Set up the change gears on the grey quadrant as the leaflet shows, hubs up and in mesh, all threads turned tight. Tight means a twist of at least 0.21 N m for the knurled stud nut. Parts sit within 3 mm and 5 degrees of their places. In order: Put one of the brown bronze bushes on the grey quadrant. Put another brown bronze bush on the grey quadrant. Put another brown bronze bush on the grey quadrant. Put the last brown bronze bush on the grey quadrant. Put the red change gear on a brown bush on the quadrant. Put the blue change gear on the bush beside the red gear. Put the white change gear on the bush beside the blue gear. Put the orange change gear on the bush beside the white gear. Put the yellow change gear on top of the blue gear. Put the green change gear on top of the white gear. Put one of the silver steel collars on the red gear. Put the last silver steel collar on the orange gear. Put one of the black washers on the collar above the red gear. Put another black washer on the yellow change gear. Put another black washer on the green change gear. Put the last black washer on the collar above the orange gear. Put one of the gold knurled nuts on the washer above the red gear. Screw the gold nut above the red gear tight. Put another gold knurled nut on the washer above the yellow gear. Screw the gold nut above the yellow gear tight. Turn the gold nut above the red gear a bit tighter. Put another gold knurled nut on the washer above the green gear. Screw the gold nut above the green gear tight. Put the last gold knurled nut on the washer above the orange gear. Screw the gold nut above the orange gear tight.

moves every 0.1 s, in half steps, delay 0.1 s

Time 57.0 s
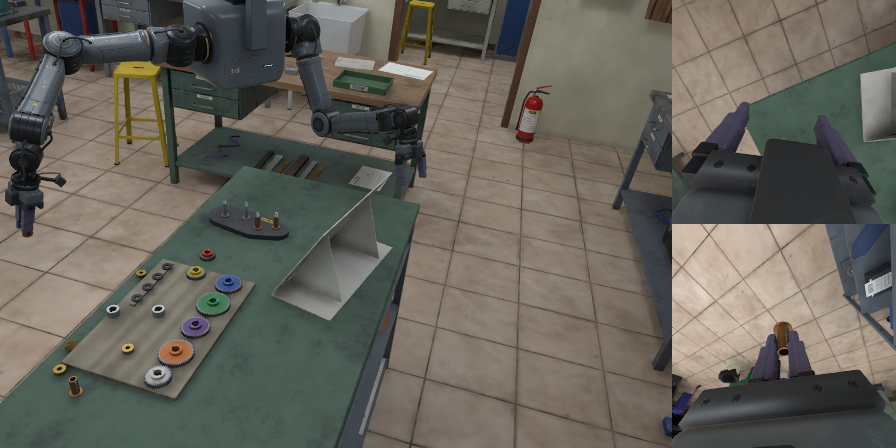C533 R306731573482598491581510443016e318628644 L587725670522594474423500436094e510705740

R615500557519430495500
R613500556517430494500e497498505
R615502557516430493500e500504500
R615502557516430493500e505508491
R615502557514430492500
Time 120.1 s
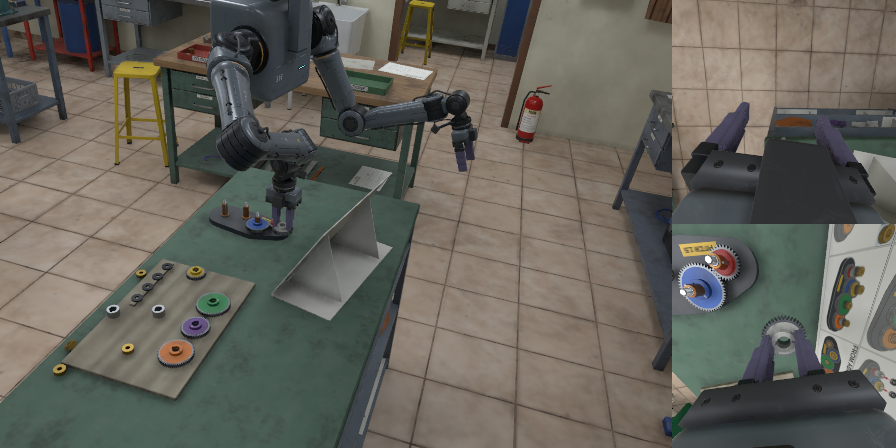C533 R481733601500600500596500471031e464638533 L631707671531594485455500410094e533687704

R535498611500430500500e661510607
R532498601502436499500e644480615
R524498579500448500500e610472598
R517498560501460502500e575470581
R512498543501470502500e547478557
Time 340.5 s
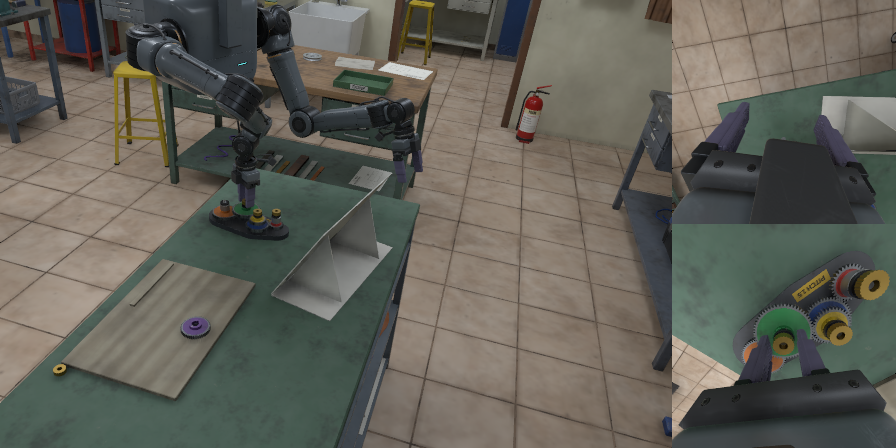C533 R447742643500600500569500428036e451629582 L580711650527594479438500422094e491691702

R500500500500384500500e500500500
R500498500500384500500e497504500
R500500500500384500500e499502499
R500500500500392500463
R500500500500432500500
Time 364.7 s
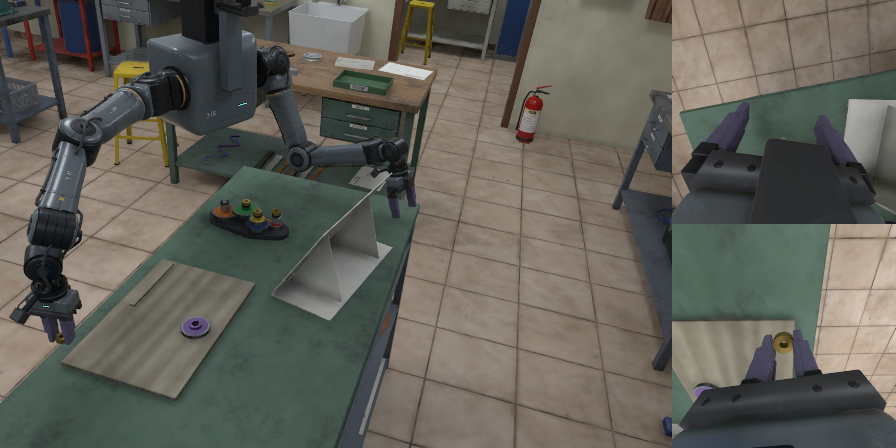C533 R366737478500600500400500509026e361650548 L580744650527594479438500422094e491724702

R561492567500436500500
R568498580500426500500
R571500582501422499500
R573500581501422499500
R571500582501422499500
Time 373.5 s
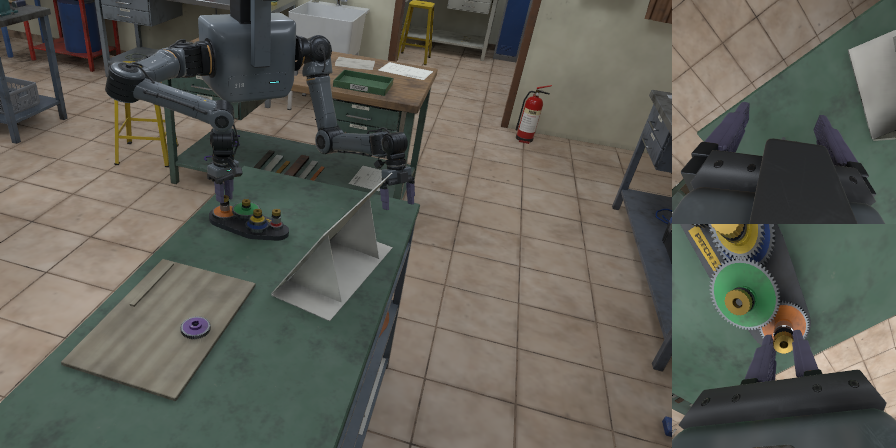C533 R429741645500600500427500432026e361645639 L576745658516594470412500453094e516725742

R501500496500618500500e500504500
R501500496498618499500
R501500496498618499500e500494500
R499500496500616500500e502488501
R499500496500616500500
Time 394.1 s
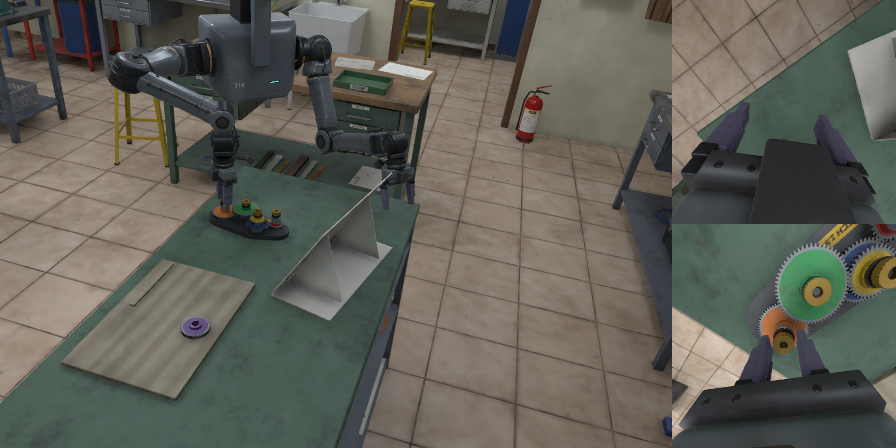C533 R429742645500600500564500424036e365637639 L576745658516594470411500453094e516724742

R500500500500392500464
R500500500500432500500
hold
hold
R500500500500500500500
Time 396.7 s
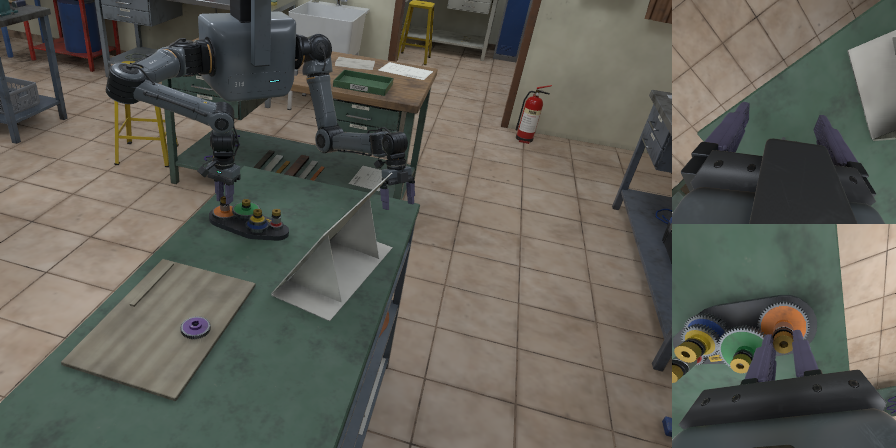C533 R429742645500600500415500553026e361646639 L576745658516594470411500453094e515724742

R499500496499594502500e507486498
R499500497499572502500
R499500497499562502500
R499500497500562500500
R499500497500562500500e496502501
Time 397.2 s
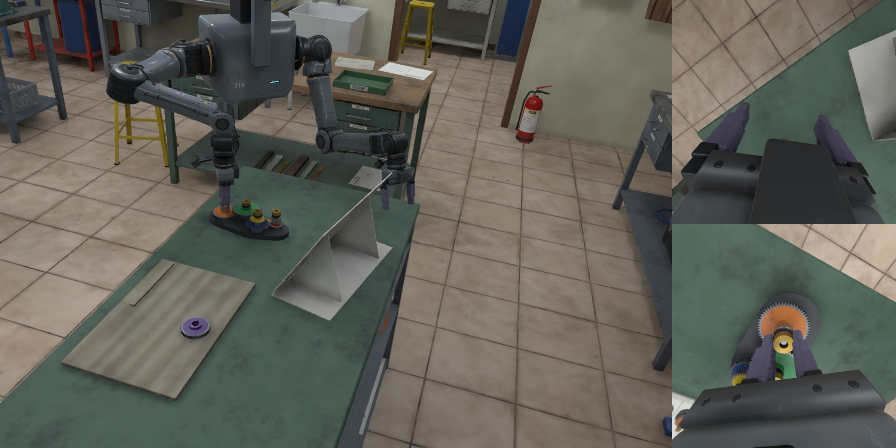C533 R429742645500600500477500597026e362646639 L576745658516594470412500453094e516724742

R499500497500562500500
R499500497500562500500
R501500498500564500500
R501500498499564502500e505494497
R501500498499562502500e509478497
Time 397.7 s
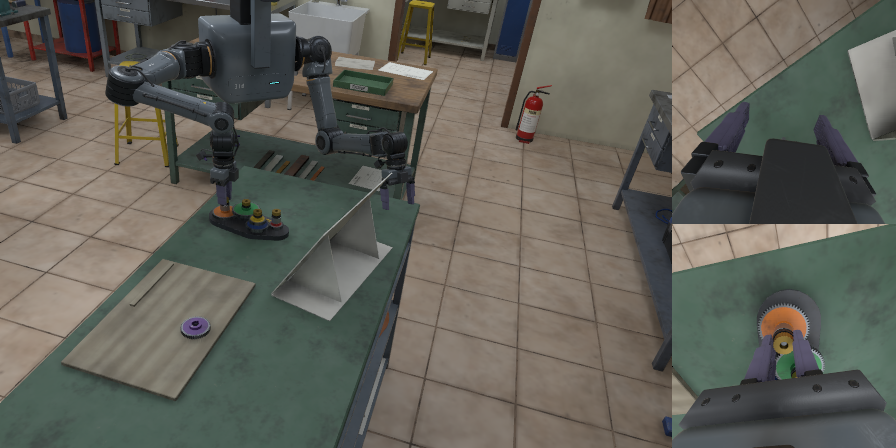C533 R429742645500600500535500594027e361648640 L576745658516594470411500453094e516725742

R501500498498562499500
R498500499498562499500
R498500499500562500500e496504501
R500500500500560500500
R501500498500538500500
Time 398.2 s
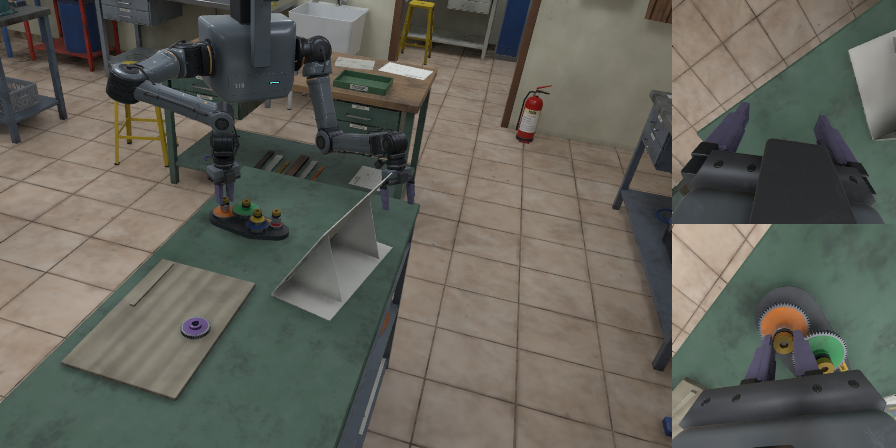C533 R429742645500600500580500559027e361646639 L576745658516594470412500453094e516725742

hold
hold
R498500499500512500500
R498500499500522500500
R500500500500524500500
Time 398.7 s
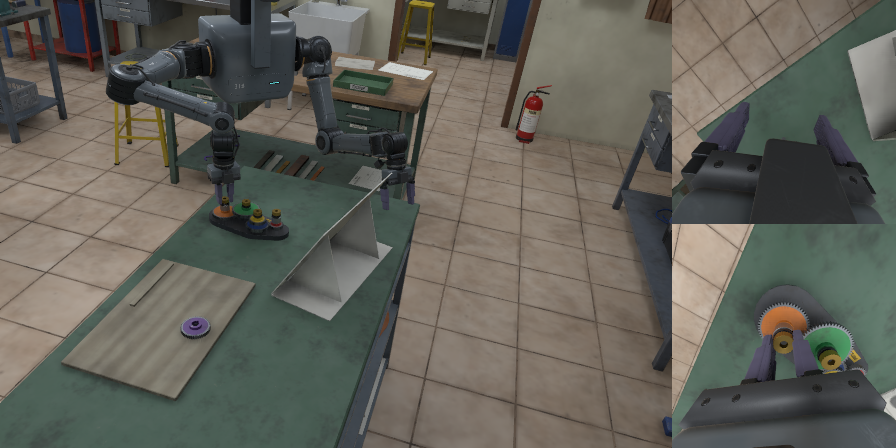C533 R429742645500600500589500545027e361647639 L576745658516594470411500453094e516725742

R500500500500522500500
R500500500500514500500
hold
hold
R500500500500502500513
hold
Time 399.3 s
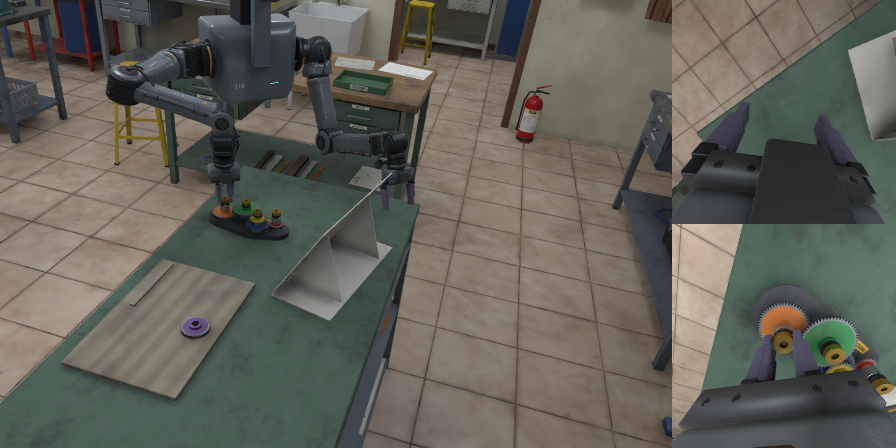C533 R429742645500600500594500534026e361647639 L576745658516594470411500453094e516725742

hold
hold
hold
hold
R500478500e497482501
R503454499500500500531e501464503
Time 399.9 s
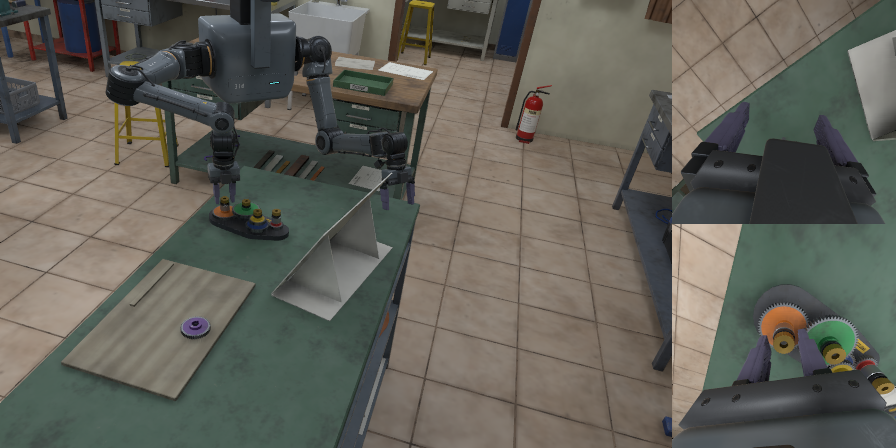C533 R429742645500600500594500533039e361647639 L576745658516594470411500453094e516725742

R508432494e507442504
R514420494e512420508
R519420493e512438508
R523428493e514474502
R521446494e511492499
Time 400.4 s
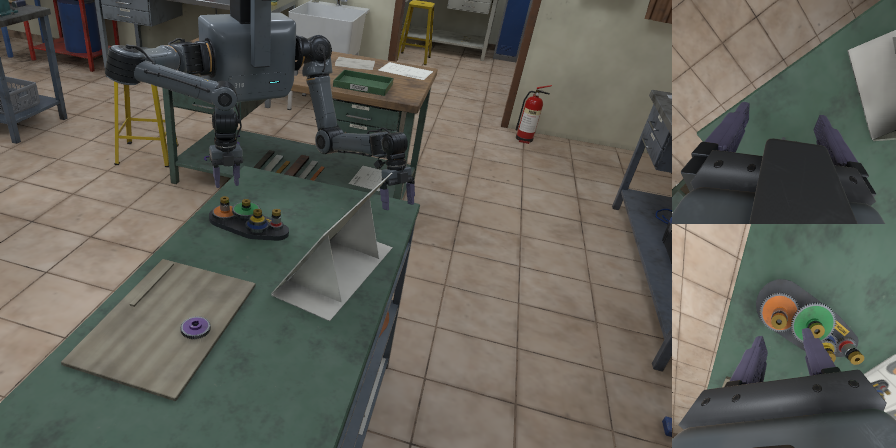C533 R432724644500600500594500533058e362632641 L576745658516594470411500453094e516725742

R514462496e511496499
R508474496
R505484497
R504492499
hold
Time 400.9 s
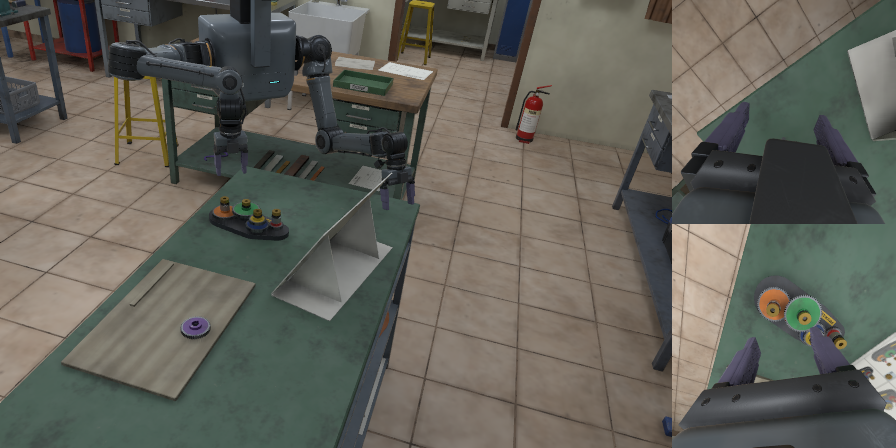C533 R435714642500600500594500533070e364630641 L576745658516594470411500453094e516725742

hold
hold
hold
hold
hold
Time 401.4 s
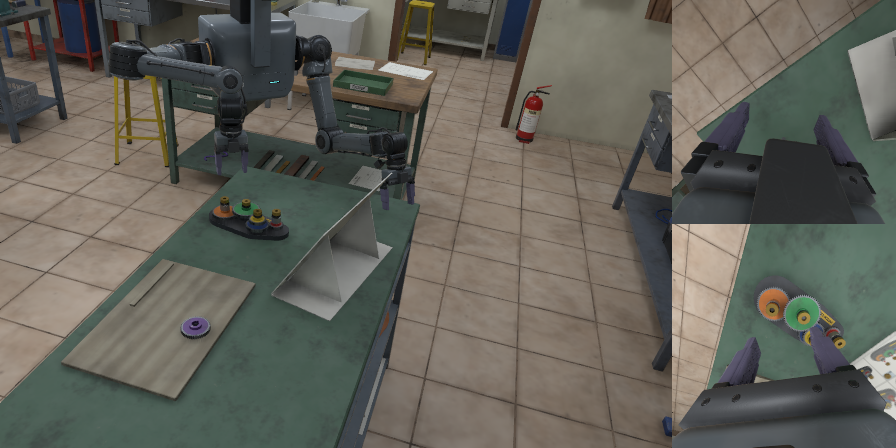C533 R436713642500600500594500533070e364630641 L576745658516594470412500453094e516725742

hold
hold
hold
hold
hold
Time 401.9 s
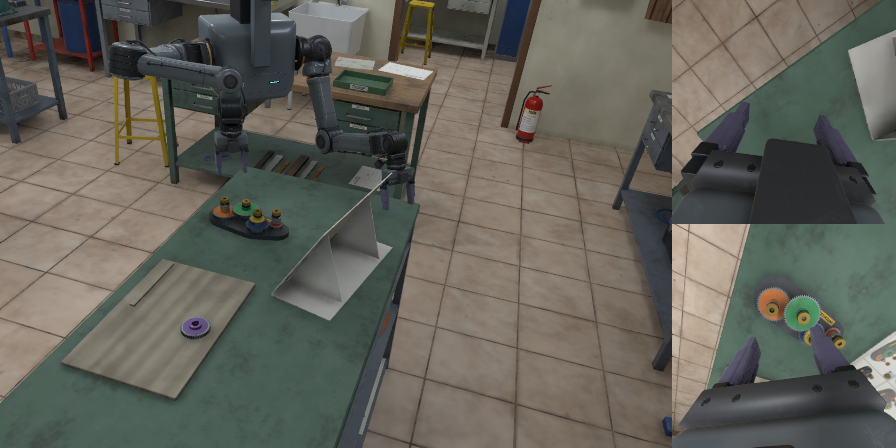C533 R436713642500600500594500533070e364630641 L576745658516594470411500453094e516725742

done
